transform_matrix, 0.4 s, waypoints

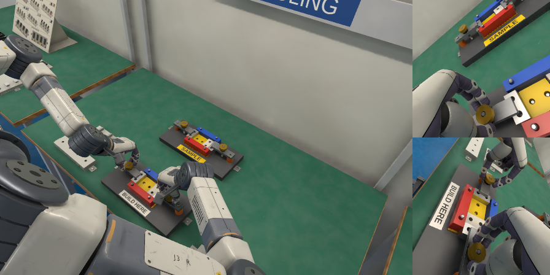R 414 -105 78, -1 0 -100, 19 98 0, 26, tips 15 25 125, 24 66 126, 6 66 126, -10 40 66, -22 39 59. L 416 92 75, 0 0 -100, -100 -8 0, 25, tips 15 -25 125, 24 -66 126, 6 -65 126, -10 -40 66, -22 -39 59. Base. Camera 74 -478 832, 58 42 -70, 62 -78 4
right matrix: -0.982 0.187 -0.005 0.414 0.187 0.982 0.003 -0.105 0.006 0.002 -1.000 0.078; gripper: 0.026; thumb: 0.015 0.025 0.125; index: 0.024 0.066 0.126; middle: 0.006 0.066 0.126; ring: -0.010 0.040 0.066; little: -0.022 0.039 0.059
left matrix: 0.080 -0.997 -0.001 0.416 -0.997 -0.080 -0.001 0.092 0.001 0.001 -1.000 0.075; gripper: 0.025; thumb: 0.015 -0.025 0.125; index: 0.024 -0.066 0.126; middle: 0.006 -0.065 0.126; ring: -0.010 -0.040 0.066; little: -0.022 -0.039 0.059
base: 0.000 0.000 0.000

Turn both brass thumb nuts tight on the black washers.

right matrix: -0.678 0.735 -0.009 0.413 0.735 0.678 -0.002 -0.104 0.005 -0.008 -1.000 0.077; gripper: 0.007; thumb: 0.018 0.048 0.117; index: 0.022 0.055 0.122; middle: 0.006 0.056 0.121; ring: -0.010 0.040 0.062; little: -0.021 0.039 0.056
left matrix: -0.533 -0.846 -0.002 0.417 -0.846 0.533 0.002 0.092 -0.001 0.002 -1.000 0.075; gripper: 0.008; thumb: 0.016 -0.044 0.120; index: 0.023 -0.056 0.123; middle: 0.006 -0.058 0.123; ring: -0.010 -0.040 0.063; little: -0.021 -0.040 0.056
